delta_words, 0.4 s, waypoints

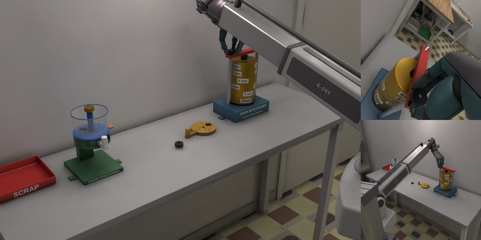R 189 486 1611, 0 100 2, 89 -1 46, 22, tips 12 28 122, 23 64 123, 4 66 123, -13 59 120, -28 60 107. Camera 765, 0 44 90, 100 0 0

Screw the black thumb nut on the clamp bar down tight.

R right 1 up 1 near 2 tipaway 0 open 3t499498500i500500500m500502500r500502500l500502500
